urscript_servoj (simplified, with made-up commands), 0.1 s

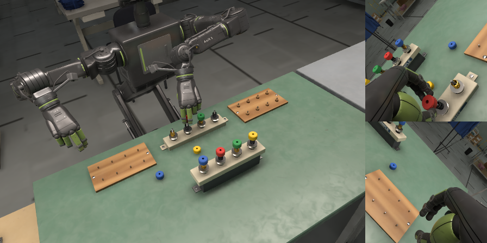R joints 73 93 -45 105 95 -81 5, 401 -464 147, -1 0 -100, 99 15 -1, 25, tips 15 27 125, 23 66 125, 6 67 125, -10 41 66, -21 38 59. L joints 110 9 -95 94 77 -68 65, 475 -104 97, 0 0 -100, -90 44 0, 19, tips 15 -28 124, 24 -63 125, 5 -62 125, -10 -43 56, -22 -42 51. Torso joints 278. Base. Camera 1113 -468 743, -65 35 -67, 55 83 -10
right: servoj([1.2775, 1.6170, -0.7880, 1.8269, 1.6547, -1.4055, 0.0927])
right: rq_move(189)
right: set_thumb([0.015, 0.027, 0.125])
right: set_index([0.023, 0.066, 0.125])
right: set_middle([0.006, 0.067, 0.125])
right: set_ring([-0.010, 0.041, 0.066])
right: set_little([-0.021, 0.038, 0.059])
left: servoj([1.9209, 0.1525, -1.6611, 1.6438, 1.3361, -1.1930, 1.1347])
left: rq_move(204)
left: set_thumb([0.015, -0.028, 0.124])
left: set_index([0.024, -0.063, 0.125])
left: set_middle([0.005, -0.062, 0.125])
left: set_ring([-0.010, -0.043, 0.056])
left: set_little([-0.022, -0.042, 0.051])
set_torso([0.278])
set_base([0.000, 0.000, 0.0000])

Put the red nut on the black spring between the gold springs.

right: set_middle([0.006, 0.068, 0.125])
right: set_little([-0.021, 0.039, 0.059])
left: servoj([1.9123, 0.1511, -1.6668, 1.6481, 1.3242, -1.1883, 1.1425])
left: rq_move(243)
left: set_thumb([0.017, -0.043, 0.119])
left: set_index([0.023, -0.054, 0.123])
left: set_middle([0.005, -0.055, 0.122])
left: set_ring([-0.010, -0.044, 0.056])
left: set_little([-0.021, -0.042, 0.051])
set_base([0.000, 0.000, 0.0004])
